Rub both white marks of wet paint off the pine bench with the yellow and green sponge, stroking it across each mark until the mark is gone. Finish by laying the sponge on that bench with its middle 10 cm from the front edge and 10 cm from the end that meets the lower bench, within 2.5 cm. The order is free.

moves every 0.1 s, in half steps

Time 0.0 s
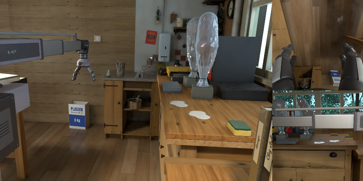C513 R406579657500600500400500506126t518426647i518574647m482574647r482426647e402517632

hold
R505500496502502499500
R514500487504506500500
R529500472508512499500
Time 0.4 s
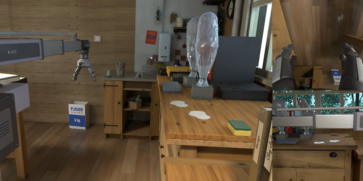C513 R408579655500600502400500510126t518426647i518574647m482574647r482426647e403517630

R546498455513520499500
R565498436519530498500
R584494419523536496500
R596492407525544497500
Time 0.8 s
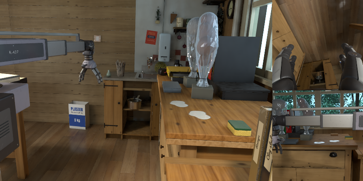C513 R421578643503599514404499528126t518426647i518574647m482574647r482426647e413517610

R598488406528548498500
R598486406530552500500
R599482403531556501500
R599478403534560502500
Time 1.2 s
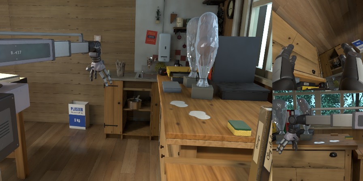C513 R445574620514593534425487565126t518426647i518574647m482574647r482426647e426517580

R599474403535562504500
R597474404535562509500
R600474405534564511500
R599476408533568514500
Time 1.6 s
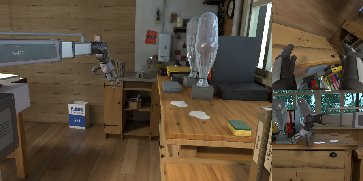C513 R467569600527584548464463586126t518426647i518574647m482574647r482426647e436517552

R600478405533570516500
R597482408531570519500
R599486408530572522500
R600492409527572525500t500505500i500495500m500495500r500505500
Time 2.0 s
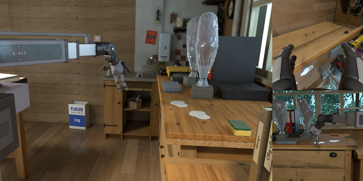C513 R488565580540578548517442580126t518426647i518574647m482574647r482426647e446517533

R601498407526574528500
R598498410527574527500t500504500
R597498408529574524500t500509502i500486503m500486503r500514503
R601498407530576524500t500501500i500499500m500499500r500501500
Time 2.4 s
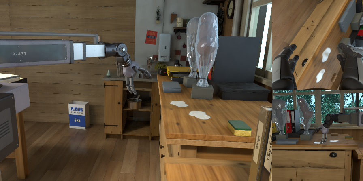C513 R509565559549577540564437544112t518435648i518563648m482563648r482437648e459517519

R598496410532574523500t500507501i500487502m500487502r500513502
R601496407533576520500t500496499i500506498m500506498r500494498
R601496407534576518500
R601494409535574515500
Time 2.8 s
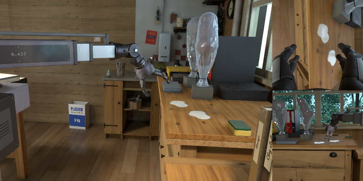C513 R531564539557576531582444487117t518433647i518566647m482566647r482434647e473517508

R601494409536570512500
R601494407535568510500
R598494410535566509500
R598492410534564507500
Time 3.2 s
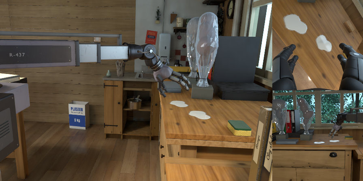C513 R553563519564574520565461435120t518432647i518568647m482568647r482432647e489517496

R598492410532560503500
R600492409531556501500
R600494409529554502500
R601494407527552501500
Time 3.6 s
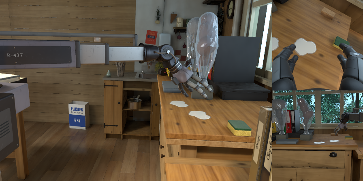C513 R574561499569572509533480408120t518432647i518568647m482568647r482432647e506517486

R601494407523548498500
R598492410521542497500
R595494414518536496500
R586494422514530496500
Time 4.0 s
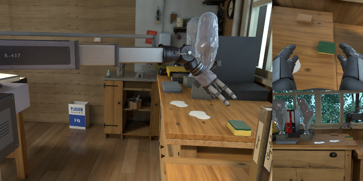C513 R595560479571570499504495400120t518432647i518568647m482568647r482432647e525517474

R570496436512524497500
R549496454507518497500
R533496470504510498500
R516498486502504499500
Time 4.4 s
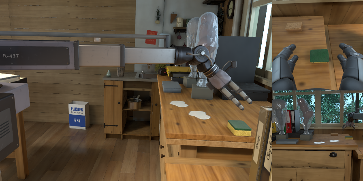C513 R605560470572569495493500400120t518432647i518568647m482568647r482432647e536517468

R506498495500502500500
hold
R498500501
hold
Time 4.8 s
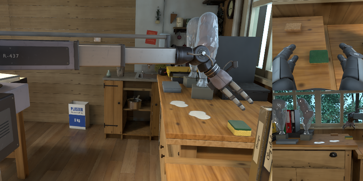C513 R605560469572569494492500400120t518432647i518568647m482568647r482432647e536517468

hold
hold
R500510500e500510500
R500526500e500526500
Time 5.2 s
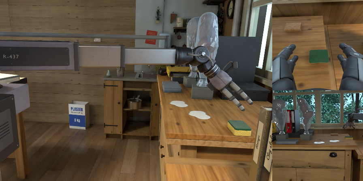C513 R605561469572569494492500400120t518432647i518568647m482568647r482432647e536518468

R500544500e502540499
R500554500e506544499
R500558500e506546499
R500556500e504546500
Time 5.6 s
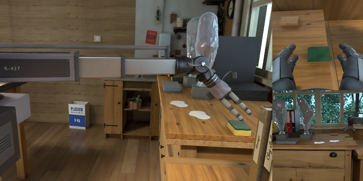C513 R605572469571570494492500400120t518432647i518568647m482568647r482432647e537527468

R500552500e502544499
R500544500e497544499
R500528500e494534501
hold
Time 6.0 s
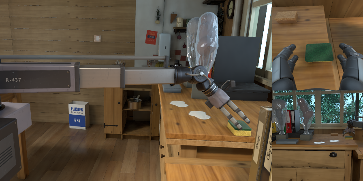C513 R605579469572569494492500400120t518432647i518568647m482568647r482432647e536536468

hold
hold
hold
hold
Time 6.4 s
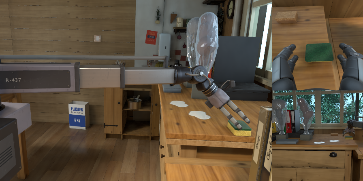C513 R605579469572569494492500400120t518432647i518568647m482568647r482432647e536536468

R504502498501498502500
R509506496500498504500
R513512494501498508500
R511516495500498511500t500503500i500497500m500497500r500503500
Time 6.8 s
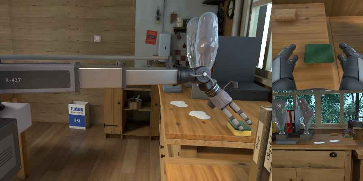C513 R607581469569572496494500400120t518432647i518568647m482568647r482432647e539536467

R509520496500498515500t500509500i500492500m500492500r500508500
R507524497502498519500t500512500i500488500m500488500r500512500
R505520498501500517500t500509500i500488500m500489500r500512500
R502514499500500511500t500506500i500488500m500488500r500512500
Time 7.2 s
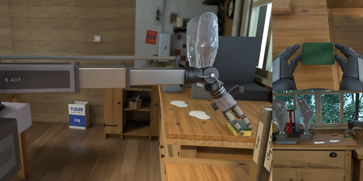C513 R608585468561579497495500400095t518444647i518555647m482555647r482445647e546536465

R501506502500500504500t500504500i500488500m500488500r500512500
R500504500t500505500i500489500m500488500r500511500
Rt500507499i500495500m500495500r500505500
Rt500508500i500496500m500495500r500505500
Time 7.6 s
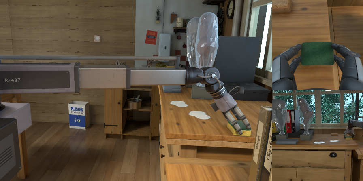C513 R608586468560580497495500400077t518451647i518544647m482549646r482451646e547536466

Rt500508500m500495500r500505500
R500500500t500501500
Rt500501500
R499496503499500498500t500502500m500494500r500506500
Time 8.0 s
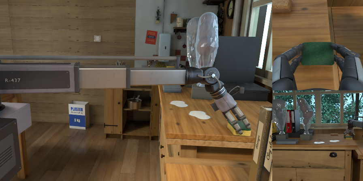C513 R608586468560580497495500400072t518455647i518543647m482549646r482451646e547536465

R495488509500500491500
R491480519500498485500
R485476531499498483500t500501500m500499500
R479480547500496485500
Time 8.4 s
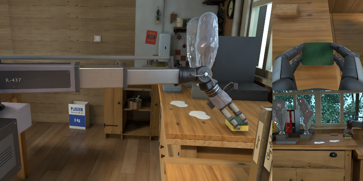C513 R606582472567574497496500400069t518457647i518542647m482548646r482452646e541536469

R470488566500494491500
R464496582499492498500m500499500r500506500
R460500592500492500500t500503499i500494499m500493500
R459500595500492500500t500501500i500500499m500498501r500502501
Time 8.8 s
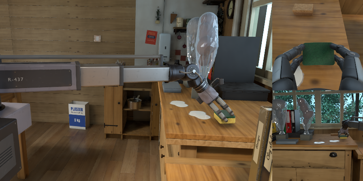C513 R598581491570572501501500400065t518459646i518540646m482550646r482453646e533536481

R457500596500492500500i500501500m500494500r500505500
R459500595501492502500t500499500r500505500
R458500598501492502500m500495500r500505500
R459500595500492500500m500494500r500505500
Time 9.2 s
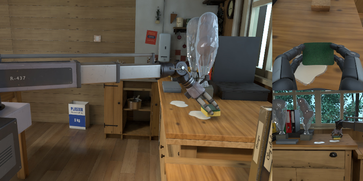C513 R589580512569572504507500400068t518458646i518542646m482550646r482453647e525536497

R459500595500492500500
R460500597502492499500
R459500595500490500500m500494500
R460502592500490500500
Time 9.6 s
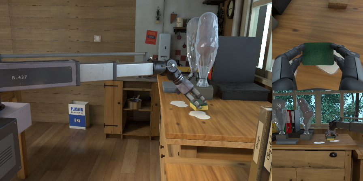C513 R581580533569572509513499401068t518458646i518542646m482549646r482453647e517536513

R461502585500492500500
R467506574501494502500r500501500
R478514554500496509500m500494500
R487522534498496516500r500501500
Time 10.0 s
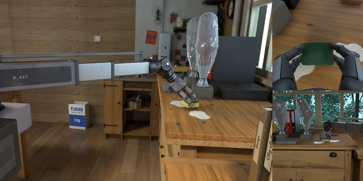C513 R575583547566575511517500401068t518458646i518542646m482548646r482451646e513537526

R495524518497498519500t500503500i500495500m500494501r500507500
R498520510497500517500t500499500i500501500m500498500r500502500
R500510504498500510500t500499500i500501500m500495500r500505500
Rr500505500
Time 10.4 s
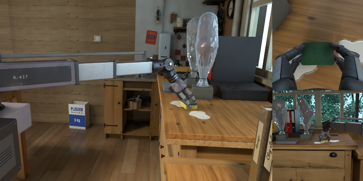C513 R574586549558581510518500402067t518458646i518541646m482548646r482451646e517536529

hold
Rr500506500
hold
hold
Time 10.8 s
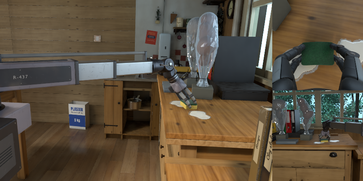C513 R574586549558581510518500402067t518458646i518541646m482548646r482452646e517536529

R495504509501500502500
R488506516500500504500t500503500i500495500
R483506521500500504500t500505500i500492500m500491501r500508501
R480504524m500491500r500508500
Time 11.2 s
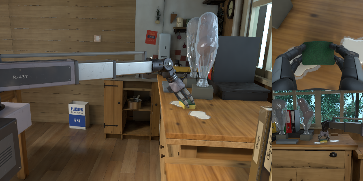C513 R571587552556582510518500402061t519462646i518539647m482547646r482455647e517536531

R477502528t500504500i500493499
R478502530
R479502527i500496500r500504500
R479500527500500500500m500493500
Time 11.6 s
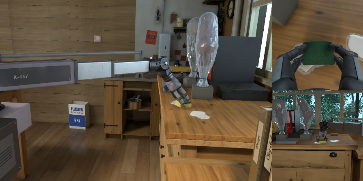C513 R567587557556582510518500402057t519464646i518537646m482546646r482456646e513536536

R480494529502500495500i500498500r500503500
R486488528501500488500t500501500m500494500
R495480528503500483500t499500500r500503500
R502476534504500480500t500494500i500506500m500495500
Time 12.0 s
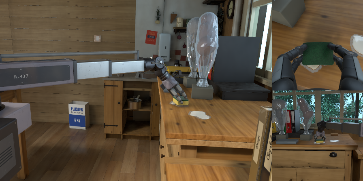C513 R565583563564576511517500402055t518464646i518535646m482546646r482454647e507536540

R507482550503500488500
R512494565m500494500r500505500
R514500570t500498500m500493500r500506500
R513504562499500503500m500492500r500507500
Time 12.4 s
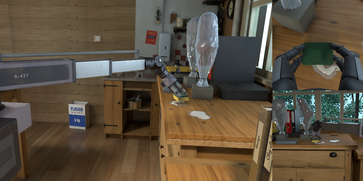C513 R568582576566574512517500402067t518458646i518541646m482546646r482454647e508536551

R510514542498500510500m500491500
R505526522497500519500r500508500
R500524504497498519500m500491500r500509500
R495514489499498512500
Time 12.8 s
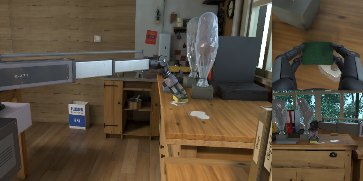C513 R568586580557581511518500402068t518458646i518541646m482544647r482455647e514536558

R492508477m500491500r500509499
R489504470i500501501r500510500
R489502466
R489500466r500510500
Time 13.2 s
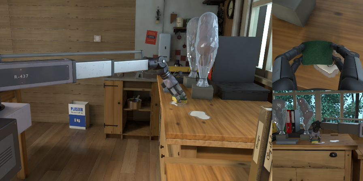C513 R566587575556582511518501402069t518457646i518542647m482541647r482456647e513537553

R489500466r500510499
R490500467i500501500r500511499
R490498467t500502501
R487494471500502496500
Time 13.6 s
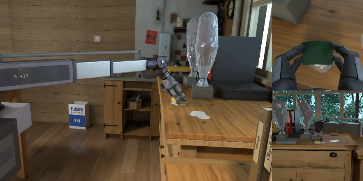C513 R564586568557582511518500402069t518458647i518542647m482541647r482458646e510536547

R480482476502502486500
R473474484504500479500t500501500
R462476484502500484500t500500499m500494499
R452488482500500491500t500499499
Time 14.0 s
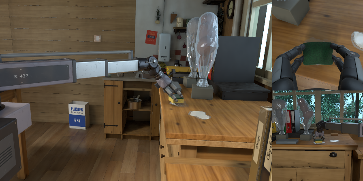C513 R557582565566575512518500402068t518459647i518542647m482543647r482459646e499536542

R442496478
R439502477500500500500r500508500
R453510484500500509500
R474522490497500517500
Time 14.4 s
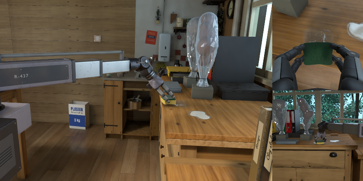C513 R546583561563576512518500402069t518458646i518542647m482543647r482459647e488536537

R494524496495500518500
R509518500498500514500m500492499r500507499
R521512504500500509500
R533506505500500504500i500499500r500506500
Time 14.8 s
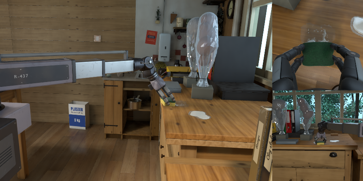C513 R548587561556582510518500402069t518458646i518543647m482542646r482459646e494536538

R540504506
R541502508r500506500
R541500508
R539498509t500501501m500493501
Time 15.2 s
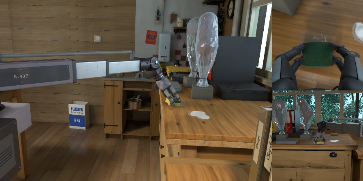C513 R555587562556582510518500402069t518457646i518543647m482542646r482458647e501536540

R536492508501500493500
R533484505502500486500i500499500
R526480504503500481500
R517478503503500483500
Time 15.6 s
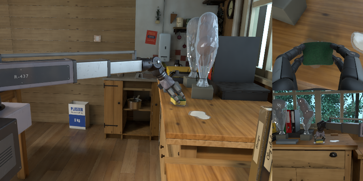C513 R562584563563576511518500402068t518458647i518542647m482543647r482458647e504536541

R510486502502500490500
Rt500499499m500492499
R500498500
Rm500491499
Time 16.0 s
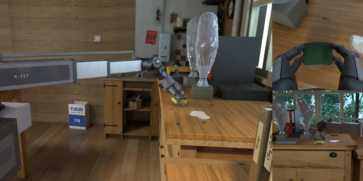C513 R563582563566575512518500402068t518458646i518542647m482542647r482458647e503536540

Rm500492499r500506499
hold
hold
R512498503499500498500
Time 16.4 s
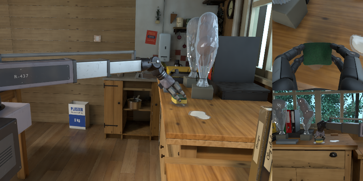C513 R563582563566574512518500402069t518457646i518542647m482541647r482457646e503536540

R528498505
R550500508r500507500
R564502511m500494500
R555508510500500504500
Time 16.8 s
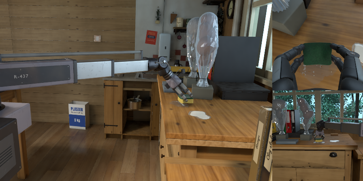C513 R574582565566575511518500402069t518457646i518542647m482541647r482457647e512536543

R536516508499500512500
R517522503498500516500r500508500
R502522499497500517500
R485514496499500512500
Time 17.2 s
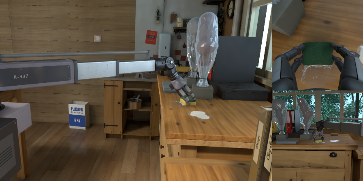C513 R577586566557581510518500402069t518457646i518542647m482542647r482457647e521536545

R469508494
R459504492m500494499
R457502493498500501500t500501501
R459500492r500508499
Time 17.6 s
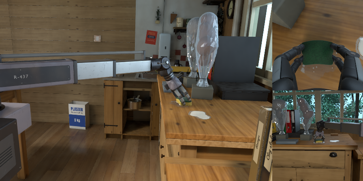C513 R569587564556582510518500402070t519457647i518543647m482542646r482457647e516537543

R460498494500500500500
R462490499502500490500t500502500
R466480507503500483500
R467476515503500483500m500493500
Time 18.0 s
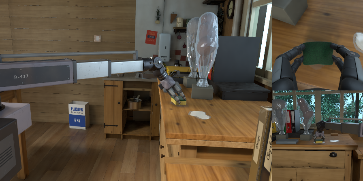C513 R562584565562577511518500402067t519459647i518542647m482543646r482458646e506537542

R464480523502500486500t500499500
R452488535
R441496544m500492500
R445502540r500507500
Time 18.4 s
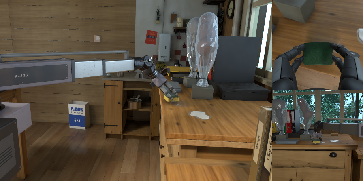C513 R551582573566574512518500402068t519458647i518542647m482543647r482458646e494536547

R460508529498500505500
R476520520498500514500
R491528509496500521500
R508522494497500517500
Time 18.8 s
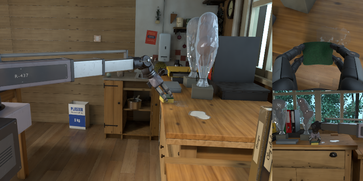C513 R547586576558581510518500402068t519458647i518542647m482542647r482458647e492536552

R521510484500500509500
R531504475
R537502470
R539502469i500501500
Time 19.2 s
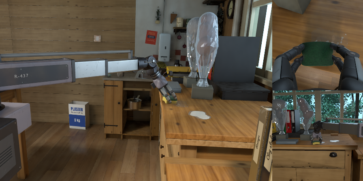C513 R552587572556582511518501402069t519457647i518542647m482541647r482457647e499536549

R539500469t500502500
R537500470
R533498470498500496500t500502499m500494499
R520486471501500488500
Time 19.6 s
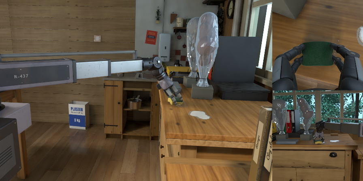C513 R559586565557581510518500402068t519458646i518542647m482541646r482457647e505536544

R506476473503500481500
R491476469503500481500
R483482462502500486500t500499501
R478490446m500493500
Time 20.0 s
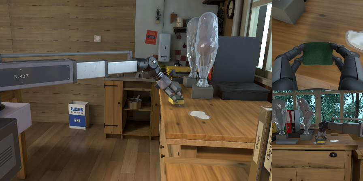C513 R557582558566574512518500402068t519458647i518542647m482542646r482458647e498536536

R473498435r500508499
R475506443500500504500
R483512462498500510500
R494520481496500515500
